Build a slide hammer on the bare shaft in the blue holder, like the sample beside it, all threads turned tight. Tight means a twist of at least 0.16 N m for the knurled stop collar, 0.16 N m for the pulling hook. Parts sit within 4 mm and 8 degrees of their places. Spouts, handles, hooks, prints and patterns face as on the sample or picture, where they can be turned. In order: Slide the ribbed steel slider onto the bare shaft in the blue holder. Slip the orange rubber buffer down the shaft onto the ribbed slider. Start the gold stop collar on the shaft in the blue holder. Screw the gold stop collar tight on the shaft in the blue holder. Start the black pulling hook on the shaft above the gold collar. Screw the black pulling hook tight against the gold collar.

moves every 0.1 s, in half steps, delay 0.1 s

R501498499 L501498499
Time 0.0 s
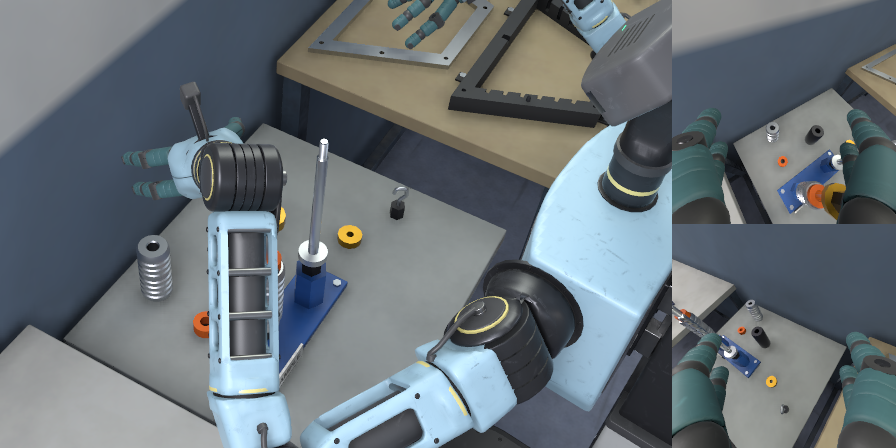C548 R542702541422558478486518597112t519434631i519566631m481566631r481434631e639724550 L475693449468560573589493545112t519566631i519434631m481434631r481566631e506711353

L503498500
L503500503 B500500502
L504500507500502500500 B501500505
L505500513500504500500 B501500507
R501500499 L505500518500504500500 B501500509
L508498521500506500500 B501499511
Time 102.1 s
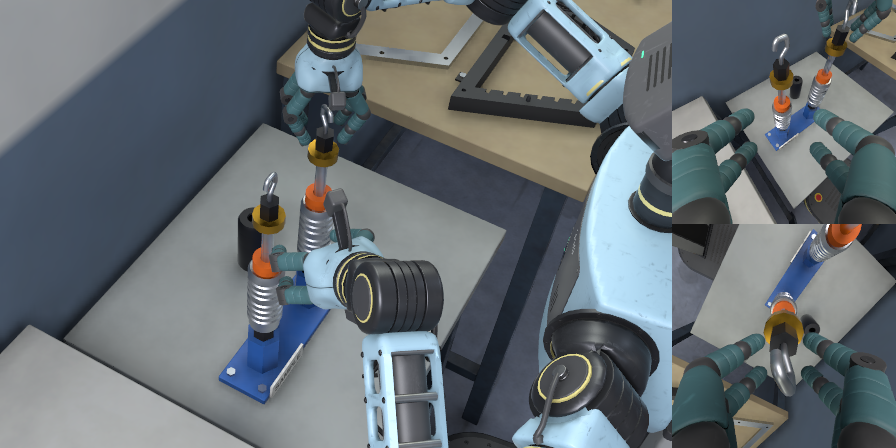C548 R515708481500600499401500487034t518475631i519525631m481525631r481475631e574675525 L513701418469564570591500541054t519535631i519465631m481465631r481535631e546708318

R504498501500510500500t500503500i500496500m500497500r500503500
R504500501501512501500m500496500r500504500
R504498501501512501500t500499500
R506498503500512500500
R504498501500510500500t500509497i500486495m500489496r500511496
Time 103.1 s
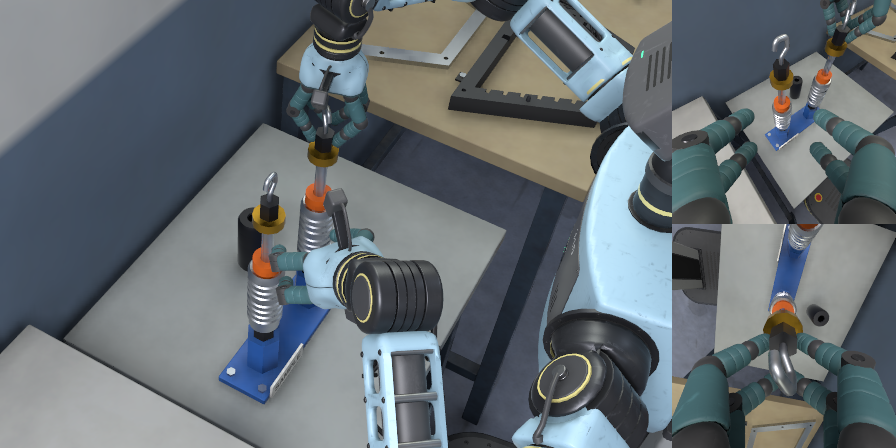C548 R517708481500600500405500531017t518483630i519516630m481505626r481495626e576674526 L513701418469564570591500541054t519535631i519465631m481465631r481535631e546708318

R518498487499634501500i500462476e513476498
R515498484499636501500e507478493
R512498481499636501500e507476490
R508498480499634501500t500525488i500463477m500476483r500524483e505476486
R502498480499634501500e504474481
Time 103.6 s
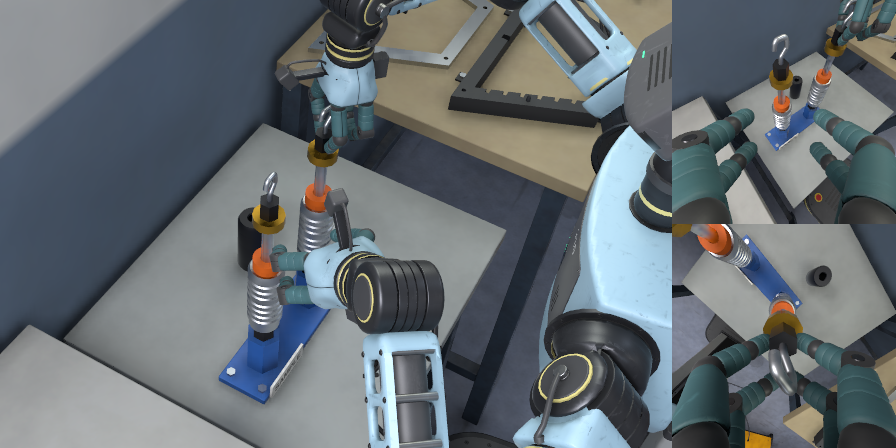C548 R521708477499600500474500597017t518483630i519516630m481505626r481495626e578669525 L513701418469564570591500541054t519535631i519465631m481465631r481535631e546708318

R498498482499634501500
R494498483499636501500
R491498483499636501500
R487498488499636501500
R484498491500634503500e499474469
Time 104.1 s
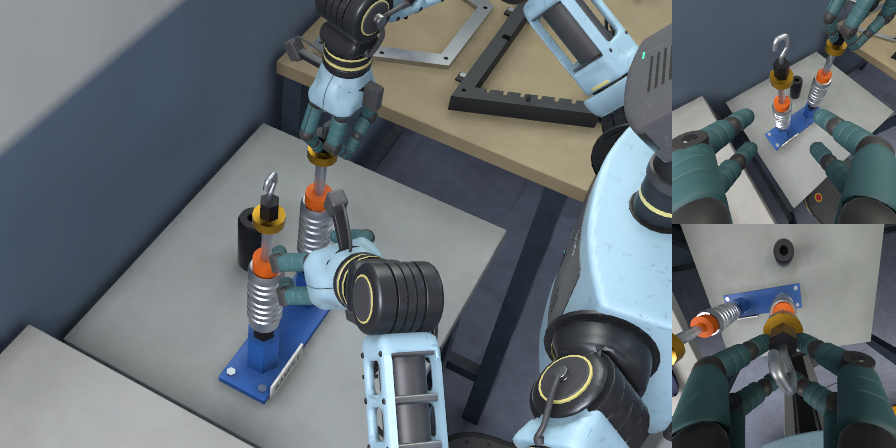C548 R520708473500600500567500574017t518483630i519516630m481505626r481495626e579664521 L513701418469564570591500541054t519535631i519465631m481465631r481535631e545708318

R483498495500634503500e499474469
R480498498501636501500e498476468
R480498503499636501500e498480470
R480498509499636501500e499482472
R482498513500634503500
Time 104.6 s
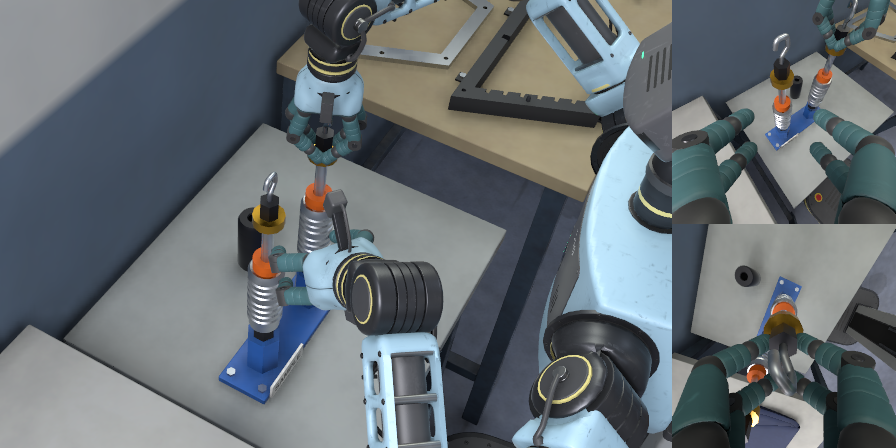C548 R515708471500600500598500483017t518483630i519516630m481505626r481495626e578659515 L513701418469564570591500541054t519535631i519465631m481465631r481535631e546708318

R485498516501634501500
R488498519501634501500
R491498522501634501500t501524488m500477484r500523484
R497498524500634503500
R501498525500634503500t501524489i499464478e514478485
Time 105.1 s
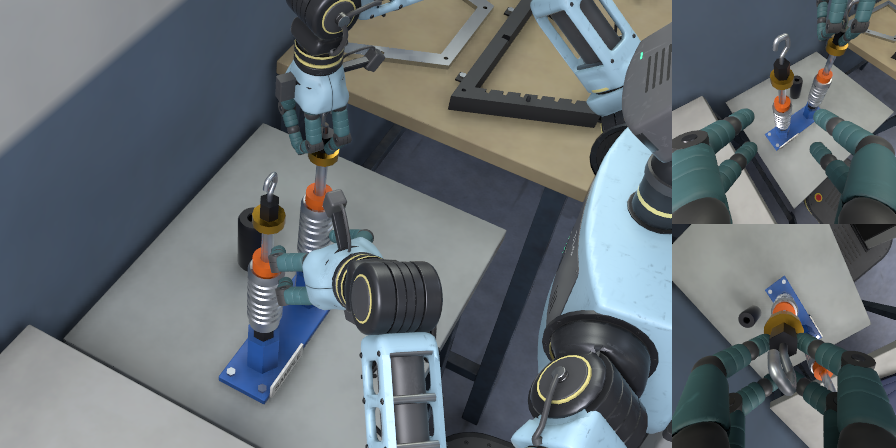C548 R511708474501600500539500408017t518483630i519517630m481505626r481495626e579656511 L513701418469564570591500541054t519535631i519465631m481465631r481535631e545708318

R504498525500636503500e516476485
R509498525500636500500e516474482
R514498524500634500500
R515498519500626500500
R513498512500590500500
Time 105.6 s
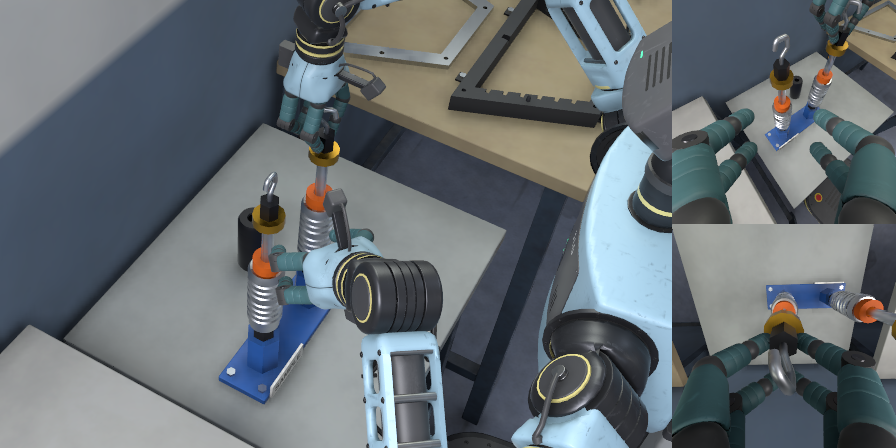C548 R512708479500600500443500418017t519483630i519517630m481505626r481495626e583651508 L513701418469564570591500541054t519535631i519465631m481465631r481535631e546708318

R510498507
Rt499523489m500477485r500523485
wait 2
R503498503500500500500m500478485
hold
R504498501500498500500t500512496i500480492m500488494r500512494
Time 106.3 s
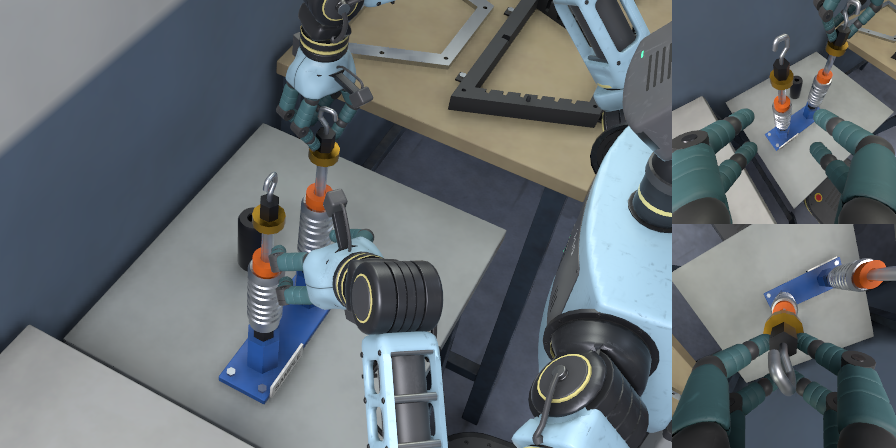C548 R513708480500600500421500439017t518483630i519517630m481505626r481495626e585648507 L513701418469564570591500541054t519535631i519465631m481465631r481535631e546708318

R503498500500494500500t501500500i500501500m500499500r500499500
R503498500500490500500t500498500i500502500m500502500r500498500
R501498501500488500500t500496500i500503500m500504500r500496500
R501500501500488500500t500492500i500506499m500512501r500489501
R501500501500488500500i500507500m500514503r500486503
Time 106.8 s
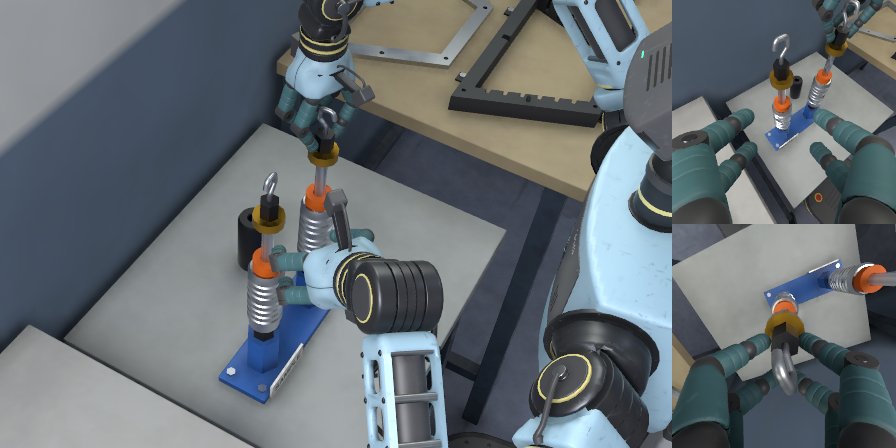C548 R513708480500600500424500434025t518480630i519521631m481508627r481491627e585649507 L513701418469564570591500541054t519535631i519465631m481465631r481535631e546708318

R500500497500468500500t500497501i500505500m500513503r500487503
R497498492500432500500i500502500m500509502r500491502
R494500486500400500500m500506501
R494500483500382500500r500497501
R498500482500376500500m500502501r500498501
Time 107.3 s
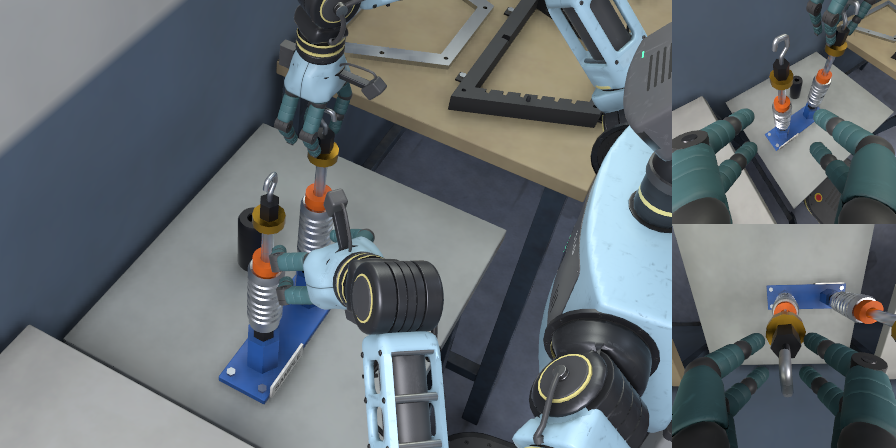C548 R512708478500600500459500409035t518475631i519526631m481524630r481476630e583651508 L513701418469564570591500541054t519535631i519465631m481465631r481535631e546708318

R502500480500374500500
R506498481500374500500t500499500
R509498481500374500500e489516506
R512500484501374499500
R515500484501374499500
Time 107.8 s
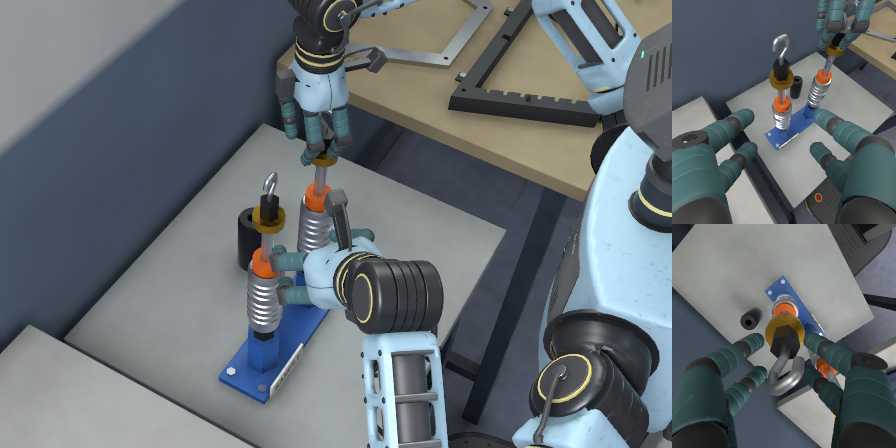C548 R512708474500600500550500413036t518474631i519526631m481525631r481475631e579656511 L513701418469564570591500541054t519535631i519465631m481465631r481535631e546708318

R518500487500374500500
R521498492500374500500
R523498496500374500500
R523498499500374500500e498516523
R523500502501374499500e501516523
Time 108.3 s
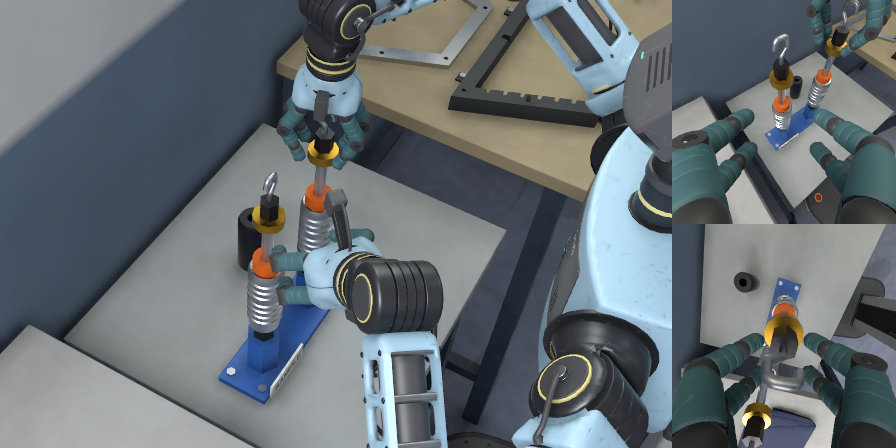C548 R516708472500600501599500489036t518474631i519526631m481525631r481475631e578659515 L513701418469564570591500541054t519535631i519465631m481465631r481535631e545708318

R521500506501372499500e501518523
R520500511501374499500e501520525
R520500513500374497500e499524527
R516498518499374499500e499524527
R513500518499374499500e499524524
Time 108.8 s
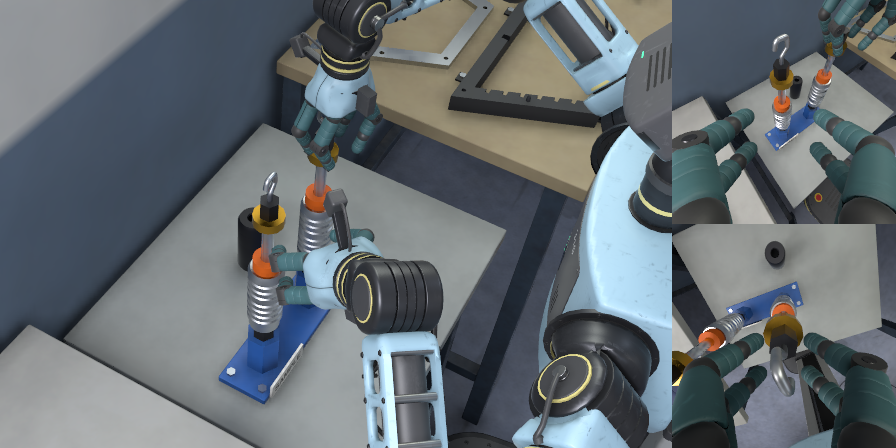C548 R519708473500600501567500575036t518474631i519526631m481525631r481475631e579663520 L513701418469564570591500541054t519535631i519465631m481465631r481535631e546708318

R509500520500374500500
R506498520501374499500
R505498518501396499500
R503500511500436500500
R503500506500472500500
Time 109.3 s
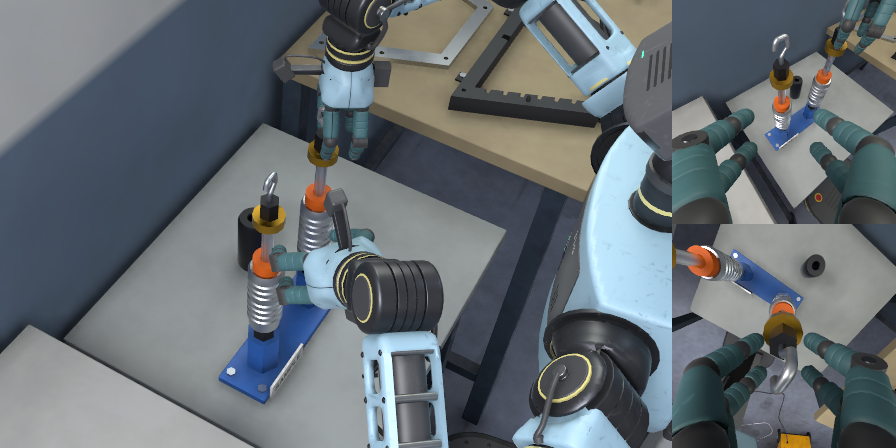C548 R521708477500600500486500599036t518474631i519526631m481525631r481475631e578668525 L513701418469564570591500541054t519535631i519465631m481465631r481535631e546708318

hold
hold
hold
R501500501500504500500t500506500i500495500m500494500r500506500
R503500500500508500500t500512500i500489500m500489500r500511500
R503498500500512500500t500508500i500491500m500492500r500508500
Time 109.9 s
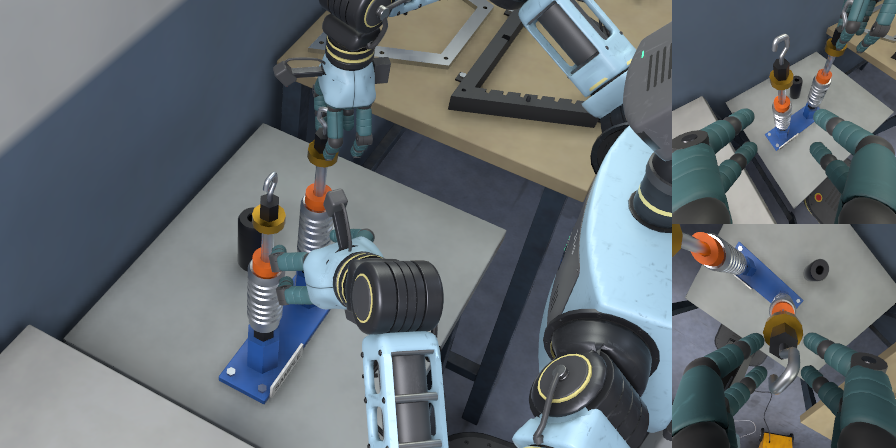C548 R521708477500600500479500598034t518475631i519525631m481524631r481476631e578669525 L513701418469564570591500541054t519535631i519465631m481465631r481535631e546708318

R503498500500512500500t500506497i500490497m500489496r500511496
R503498500500512500500t500513493i500478490m500479489r500521489
R503500500499512501500t500522488i500467481m500469481r500531481
R503498500499512501500t500524488i500466479m500473482r500527482
R504496498499518501500t500526488i500463478m500475484r500525484
